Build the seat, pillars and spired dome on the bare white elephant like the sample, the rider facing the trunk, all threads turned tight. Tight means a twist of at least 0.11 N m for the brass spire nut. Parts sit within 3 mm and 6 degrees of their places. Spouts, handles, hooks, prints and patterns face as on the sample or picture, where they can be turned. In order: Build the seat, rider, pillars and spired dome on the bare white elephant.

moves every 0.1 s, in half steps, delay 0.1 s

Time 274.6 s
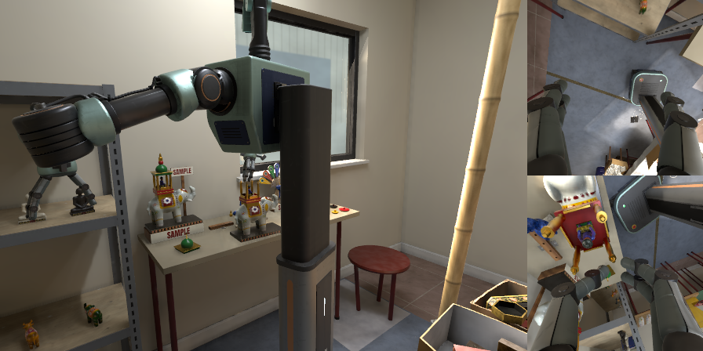C510 R476564590483594469539477411016t500483646i512516647m488515646e560530587 L360555443500600501559499581126t500575645i512426647m488426647e408505379

R502502499
R502498500t500496500i500504500m500504501
R501488515500508500500t500492500i500508500m500509501
R500476535500516500500m500508500
R502478566501532496500i500505500
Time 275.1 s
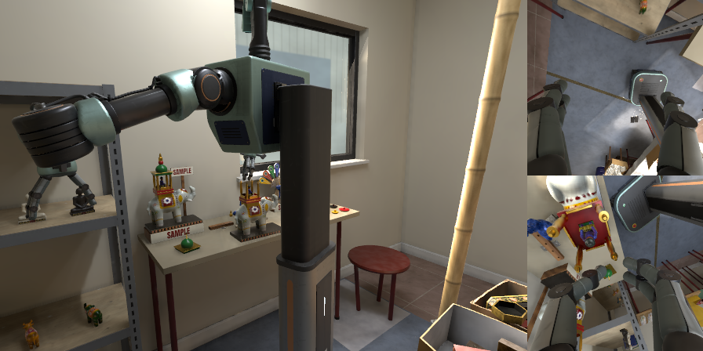C510 R476562592482594470536477409026t500478646i512520647m488521647e560529588 L360555443500600501559499581126t500575645i512426647m488426647e408505379

R508488595501544494500
R521502608502550492500
R535512609504550491500
R544526599506546491500
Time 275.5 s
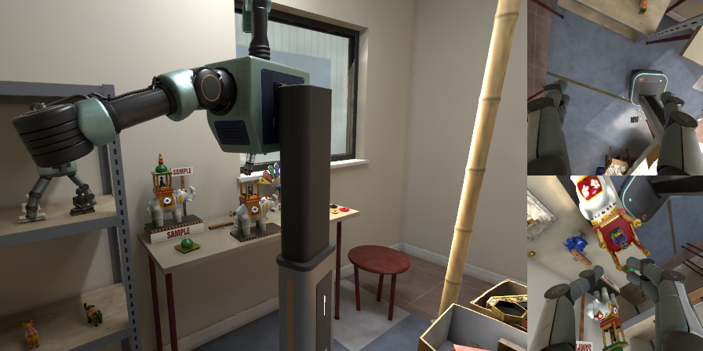C510 R478561611479595476506477403032t500475646i512524647m488524646e563519594 L360555443500600501559499581126t500575645i512426647m488426647e408505379

R546540581506540491500
R550562566507534489500
R554580556507530489500
R559596553505528489500
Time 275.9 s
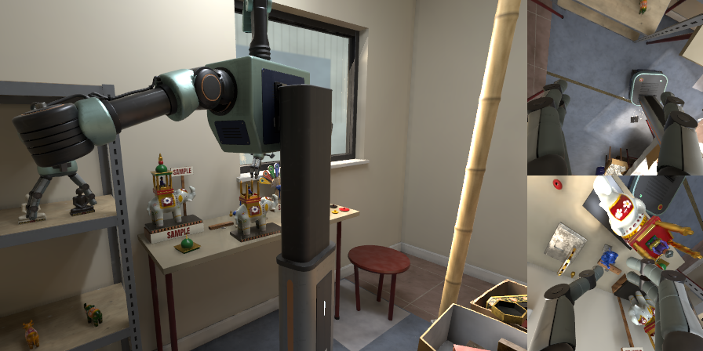C510 R486568626479597485481481404032t500475646i512524647m488524646e567513595 L360555443500600501559499581126t500575645i512426647m488426647e408505379

R560598548505526489500
R564600542507524487500
R567600537507524487500
R568600533507522487500
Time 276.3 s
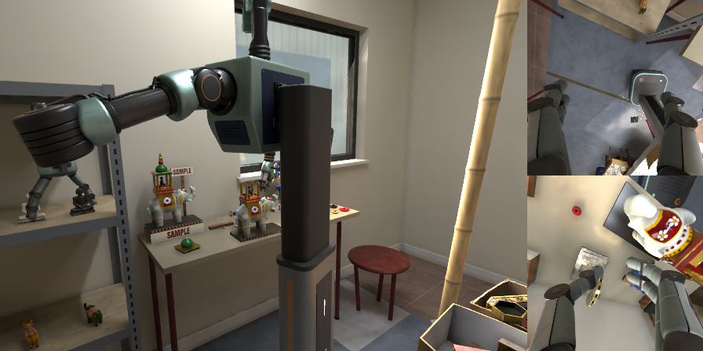C510 R500590638486599492459487410032t500475646i512524647m488524646e567519591 L360555443500600501559499581126t500575645i512426647m488426647e408505379

R569600529507522487500
R570600525507520487500
R573600522505518487500
R566590518505516487500
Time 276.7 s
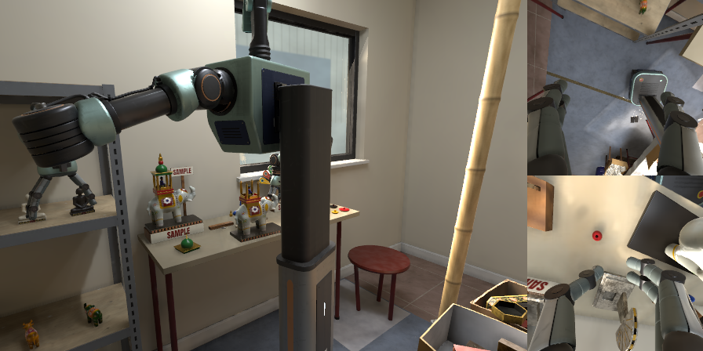C510 R515611644494600497445494416032t500475646i512524647m488524646e565528586 L360555443500600501559499581126t500575645i512426647m488426647e408505379

R557578512505514489500
R535558507504508493500
R518540502
R504522499
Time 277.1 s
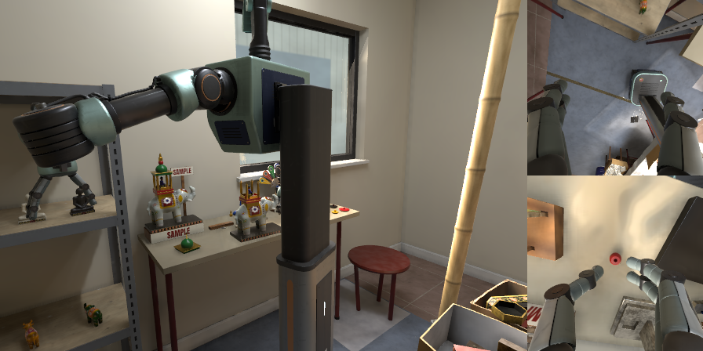C510 R524624646500600499439500421032t500475646i512524647m488524646e560535583 L360555443500600501559499581126t500575645i512426647m488426647e408505379

hold
hold
hold
hold
R502522500
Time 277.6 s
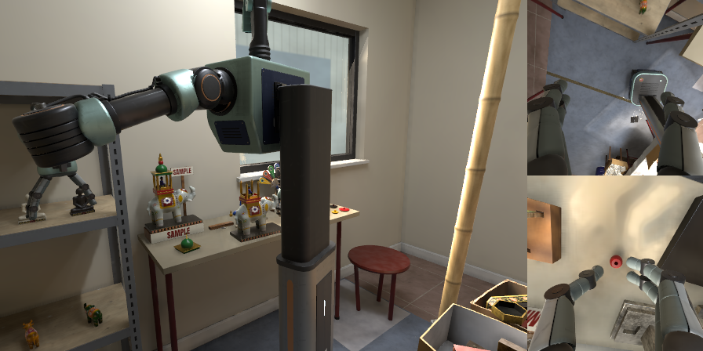C510 R525626646501600500439500421032t500475646i512524647m488524646e558536582 L360555443500600501559499581126t500575645i512426647m488426647e408505379

R502542500500502500500
R500546500
R498534500
R500520500
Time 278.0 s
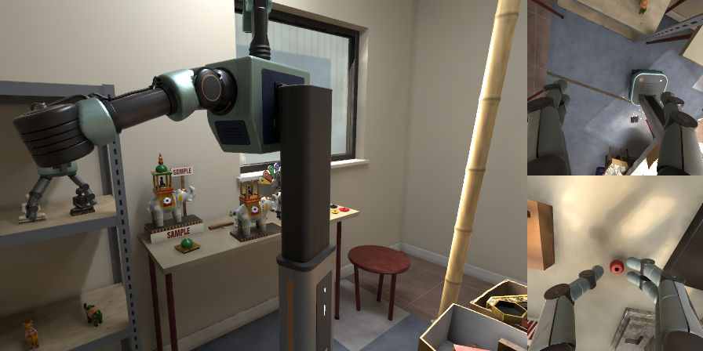C510 R525633646500600500438500421032t500475646i512524647m488524646e553539582 L360555443500600501559499581126t500575645i512426647m488426647e408506379

hold
hold
hold
Rt500505500i500495500m500496500
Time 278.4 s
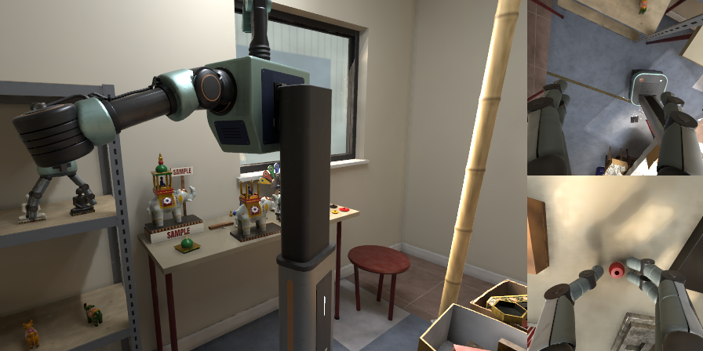C510 R524635647501600500438500421032t500475646i512524647m488524646e551540582 L360555443500600501559499581126t500575645i512426647m488426647e408505379

Rt500512500i500488500m500488500
hold
Rt500504498i500497499m500497499
Rt500506497i500495498m500496498
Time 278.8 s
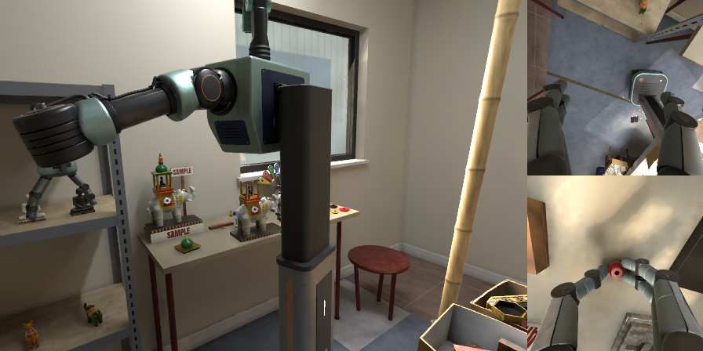C510 R524635647501600500438500421015t500484646i512515647m488516647e551540582 L360555443500600501559499581126t500575645i512426647m488426647e408505379

Rt500508497i500495498m500495498
hold
Rt500506498
hold
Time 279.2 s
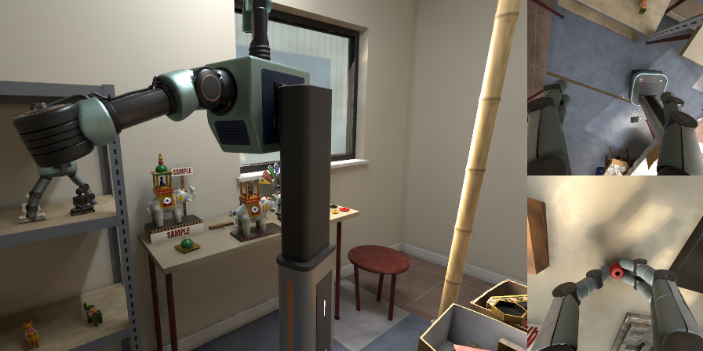C510 R524635647501600500438500421012t500486645i512514646m488516646e551540582 L360555443500600501559499581126t500575645i512426647m488426647e408505379

Rm500494498
hold
R500500498
R502486499
R505470495502498500500
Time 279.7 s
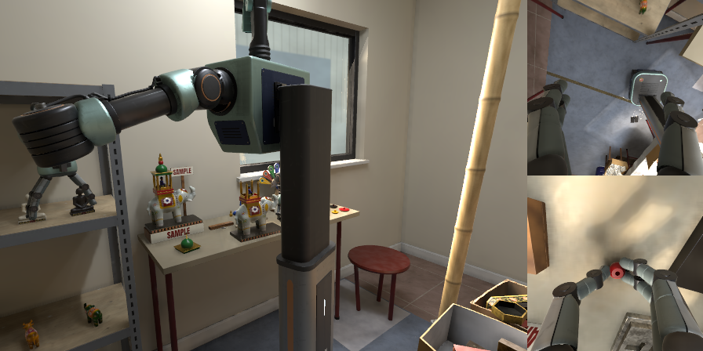C510 R524635646501600500438500421012t500486645i512514646m488516646e551540582 L360555443500600501559499581126t500575645i512426647m488426647e408505379

R521464482503494497500
R536472461504488493500
R550474438505480487500
R553472418506476483500
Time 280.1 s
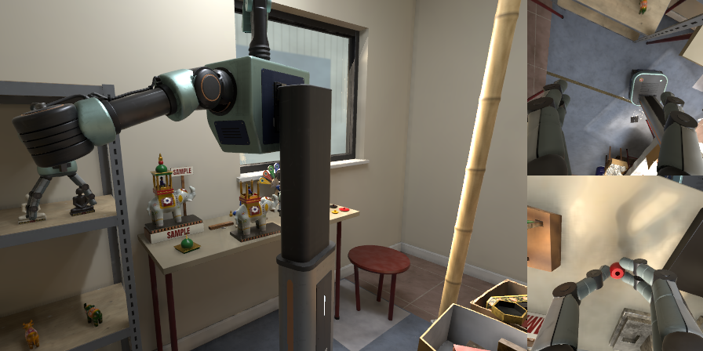C510 R528629643503600502442503419012t500486645i512514646m488516646e562536580 L360555443500600501559499581126t500575645i512426647m488426647e408505379

R545472406506474485500
R531474398503474486500
R513474394502476490500
R495474394500478492500
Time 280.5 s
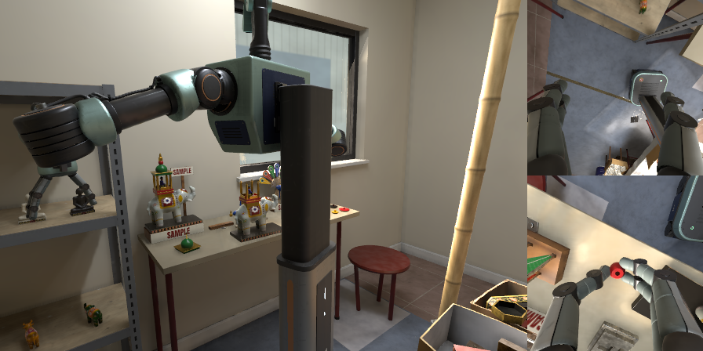C510 R538623625513599508458513410012t500486645i512514646m488516646e580523576 L360555443500600501559499581126t500575645i512426647m488426647e408506379

R478472394499480496500
R465472397499482498500
R451472397496484499500
R439472403495486503500
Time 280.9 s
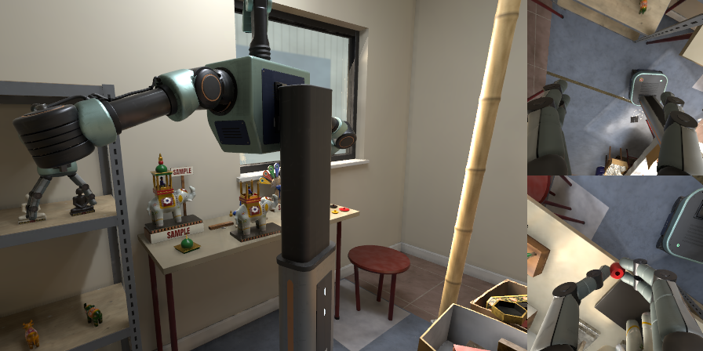C510 R534616603516598511472515405012t500486645i512514646m488516646e587517574 L360555443500600501558499581126t500575645i512426647m488426647e408506379

R429470411495488505500
R422470413494490507500
R417470420494494507500
R414470423494494509500
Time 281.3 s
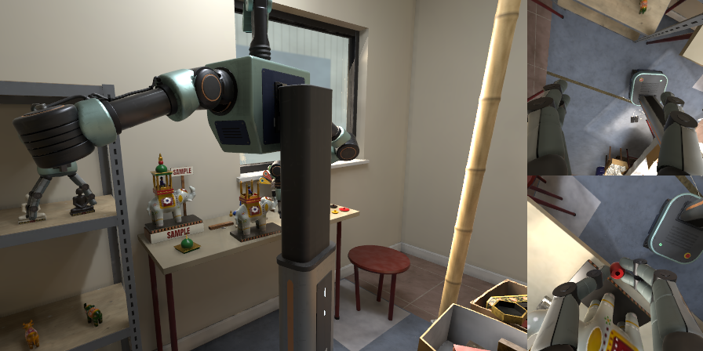C510 R520610585512599509480511403012t500486645i512514646m488516646e586531558 L360555443500600501559500581126t500575645i512426647m488426647e408506379

R411470427491496510500
R410472431491496510500
R416474438492498508500
R428478450494498509500
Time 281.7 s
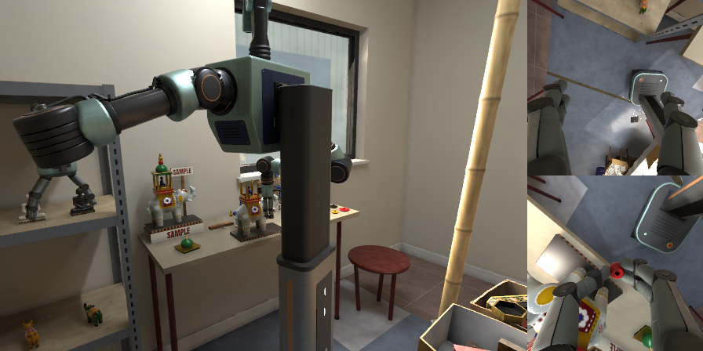C510 R502603570506600504483505402012t500486645i512514646m488516646e570550533 L360555443500600501559499581126t500575645i512426647m488426647e408506379

R451486465
R470492478497500505500
R488498491
hold
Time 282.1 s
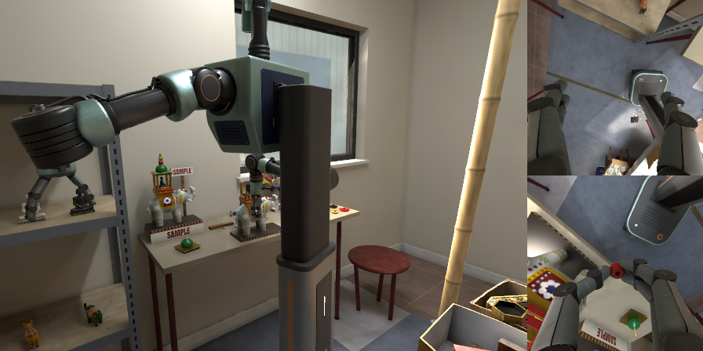C510 R490599562501600501484502401012t500486645i512514646m488516646e553555516 L359555442500600501559499581126t500575645i512426647m488426647e408506379

hold
hold
hold
hold
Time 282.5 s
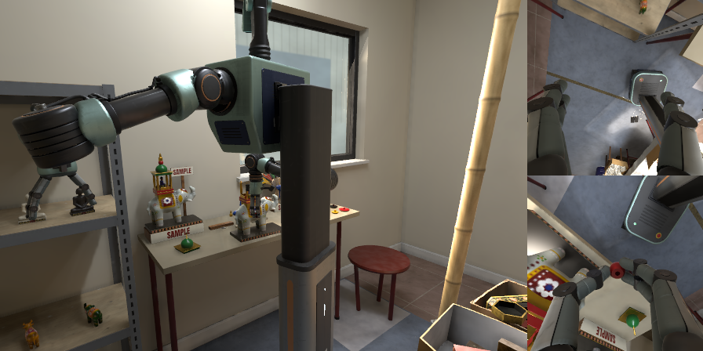C510 R489599561501600501484501401012t500486645i512514646m488516646e552556515 L360555443500600501559499581126t500575645i512426647m488426647e408506379

hold
R504504501
hold
hold
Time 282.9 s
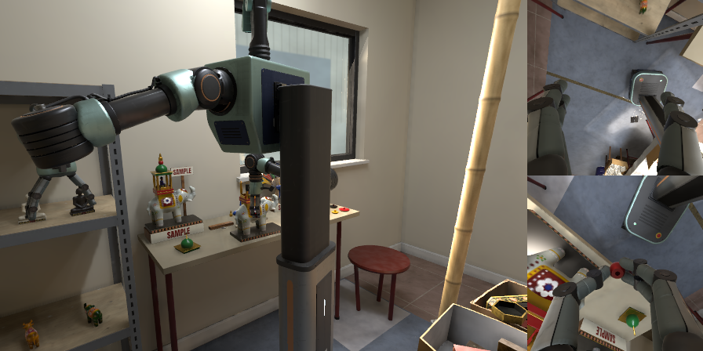C510 R489599561501600501483501401012t500486645i512514646m488516646e553556515 L360555442500600501559499581126t500575645i512426647m488426647e408506379

hold
B500500501
B501499507
B503496520
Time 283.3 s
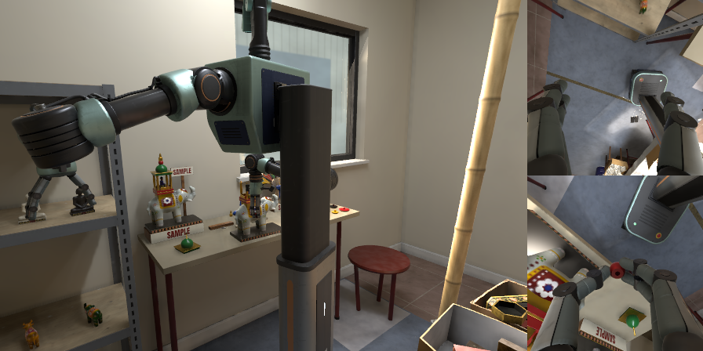C510 R489600561501600501484501401012t500486645i512514646m488516646e553556515 L360555442500600501558499581126t500575645i512426647m488426647e408506379

B506492535
B508489549
B509488559
B511486569
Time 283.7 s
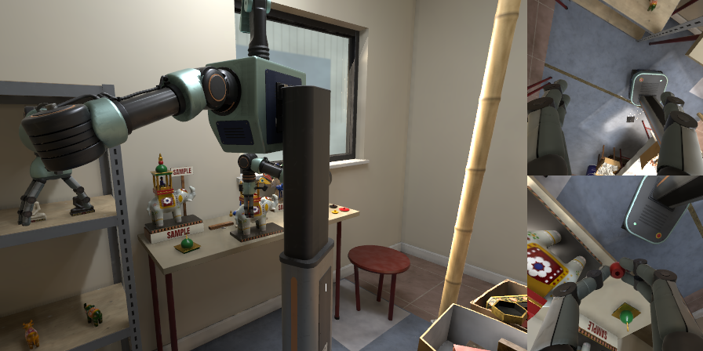C510 R480600563501600501494501400012t500486645i512514646m488516646e549556523 L364555431500600501549499587126t500575645i512426647m488426647e416506374

B512485575
B513484577
B513484579
B512485574
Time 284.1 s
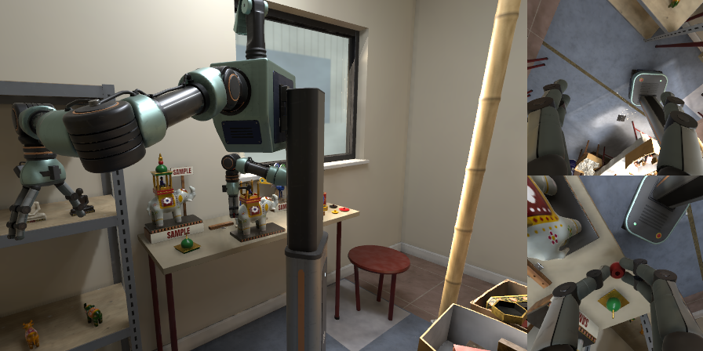C510 R463600563501600501513501401012t500486645i512514646m488516646e537556538 L374555411500600501532499595126t500575645i512426647m488426647e438506365

B511487569
B510488560
Rt500504498i500495498m500493497 B508490549
B505492536
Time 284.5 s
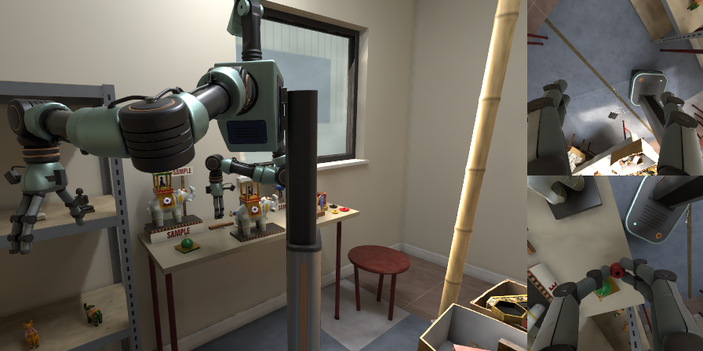C510 R444600560500600501534501406012t500486645i512514646m488515646e523556549 L389555392499600501511499599126t500575645i512426647m488426647e460506360

B503496522
Rt500506499i500496499m500495499
hold
hold
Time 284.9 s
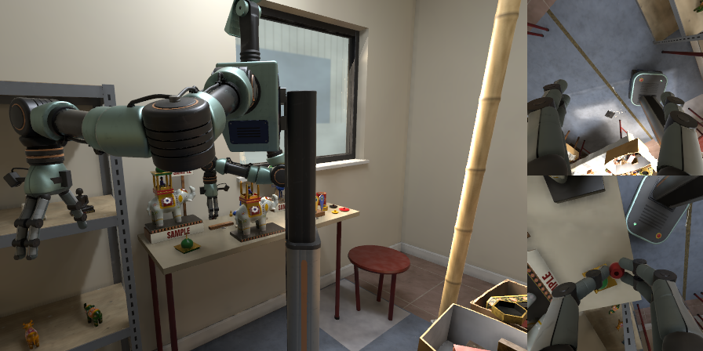C510 R440600558500600501539501408012t500485645i512513646m488515646e518556553 L394555388499600501506499600126t500575645i512426647m488426647e469505360

hold
hold
R482508504
R460516505
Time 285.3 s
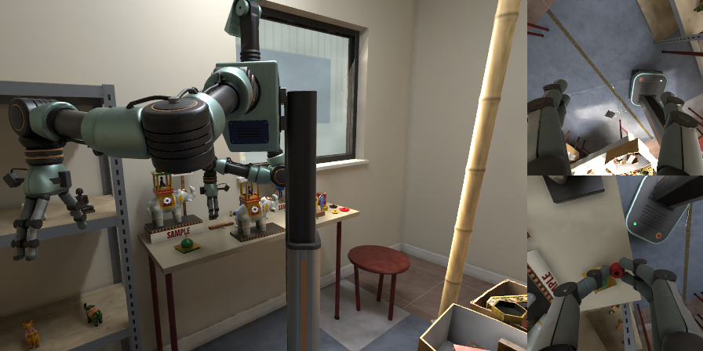C510 R440600558500600501539501408012t500485646i512514646m488515646e518556553 L394555388499600501506499600126t500575645i512426647m488426647e468506360

R431526506
R411532508
R398536509
R399536508
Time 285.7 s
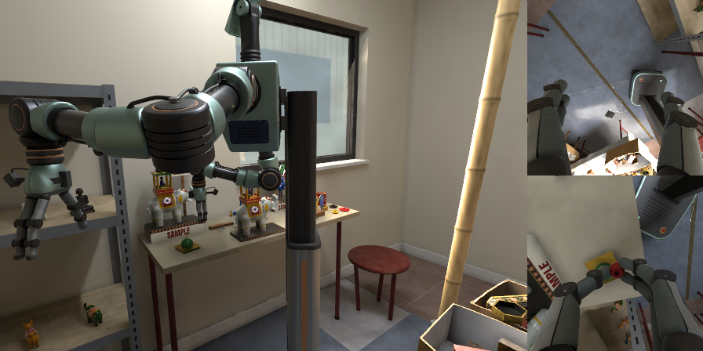C510 R424605559501600501539501408012t500485646i512514646m488515646e505559554 L394555388499600501506499600126t500575645i512426647m488426647e468506360

R416534508
R442528506
R470526504
R490526501
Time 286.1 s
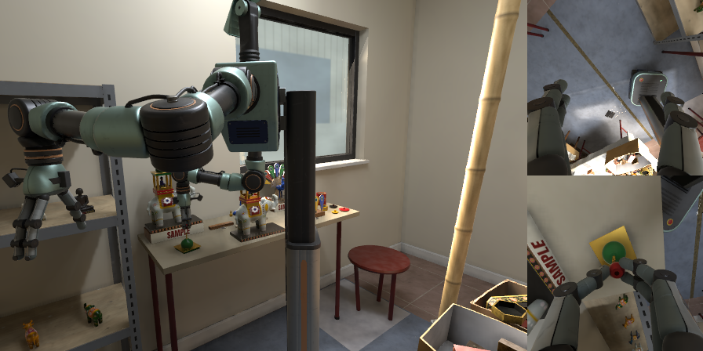C510 R408611560501600501539500408012t500485646i512514646m488515646e488561555 L394555388499600501506499600126t500575645i512426647m488426647e468505360

R501518501
hold
hold
hold
hold
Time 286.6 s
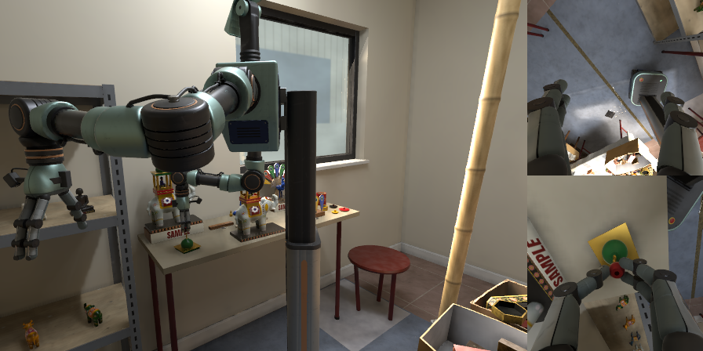C510 R408614560500600501539501408012t500485646i512514646m488515646e487561555 L394555388499600501506499600126t500575645i512426647m488426647e468505360

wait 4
R500502503
hold
hold
hold
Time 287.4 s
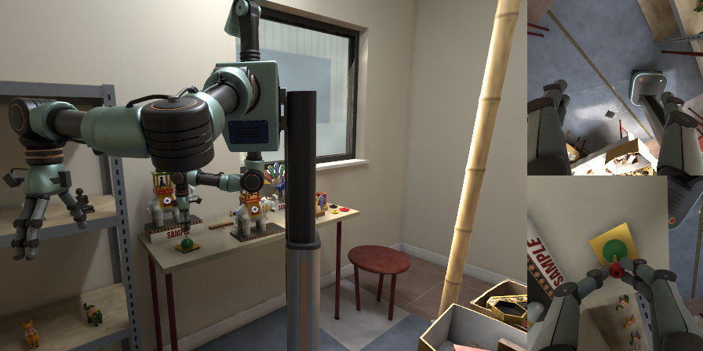C510 R408614560500600501539501408012t500485646i512514646m488515646e487561555 L394555388499600501506499600126t500575645i512426647m488426647e468505360

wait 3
R507502507
R511502512
R510502510
hold
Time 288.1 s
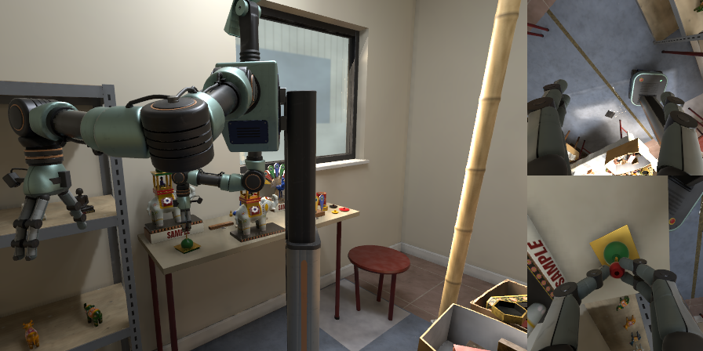C510 R409614561500600501539501408012t500485646i512514646m488515646e488561556 L394555388499600501506499600126t500575645i512426647m488426647e468505360

hold
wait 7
R503504503t500506497i500497499m500494498
R503506503
R503508503
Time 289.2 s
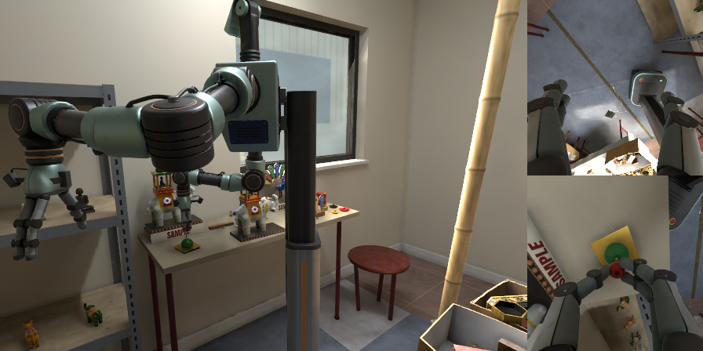C510 R409614561500600501539501408012t500485646i512514646m488515646e488561556 L394555388499600501506499600126t500575645i512426647m488426647e468505360

R501508501
R501510501
R501512501
R503510500
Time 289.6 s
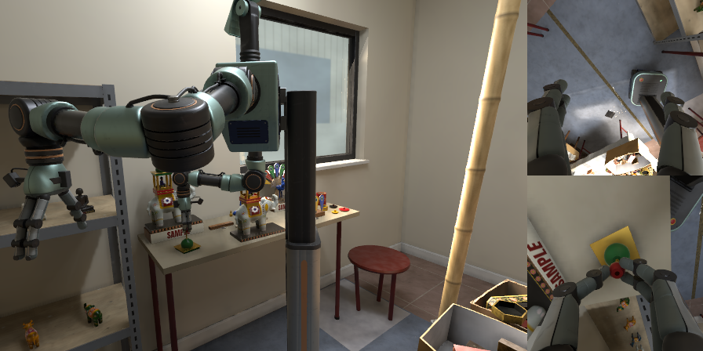C510 R409615562500600501539501408012t500485645i512514646m488515646e488561556 L394555388499600501506499600126t500575645i512426647m488426647e468505360

hold
R501504501
hold
hold
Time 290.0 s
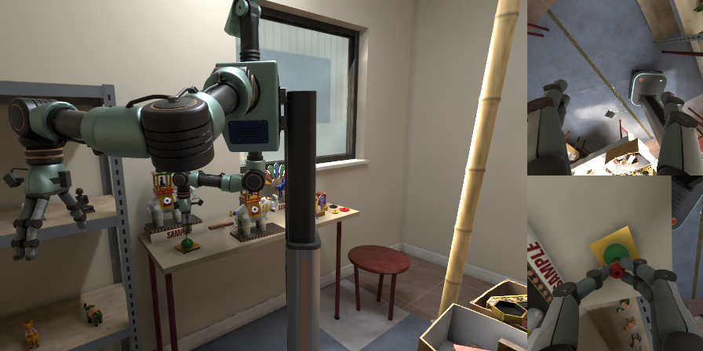C510 R409616561500600501539501408012t500485645i512514646m488515646e488561556 L394555388499600501506499600126t500575645i512426647m488426647e468505360

R503510503
R503518503
R503524503
R501522501
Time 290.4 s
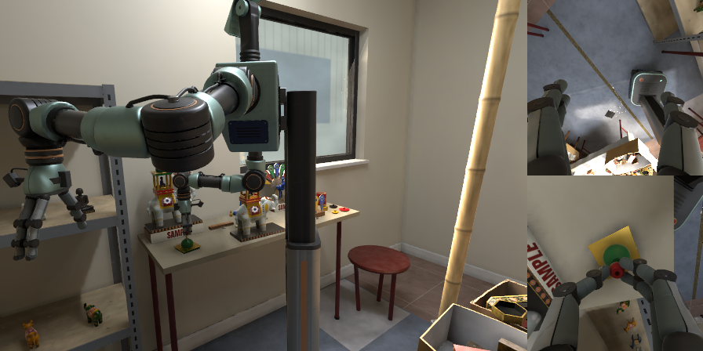C510 R409618561500600501539501408012t500485645i512514646m488515646e488561556 L394555388499600501506499600126t500575645i512426647m488426647e468505360

R501522501
R501520501
R501516501
hold
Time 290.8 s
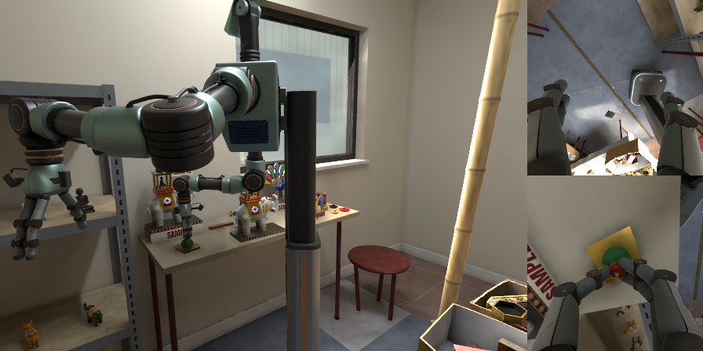C510 R409622562500600501539501408012t500485645i512514646m488515646e488561556 L394555388499600501506499600126t500575645i512426647m488426647e468505360

hold
hold
Rt500503499i500498500m500497499
Rt500499500i500499500m500499500
Rt500498500i500501500m500502500
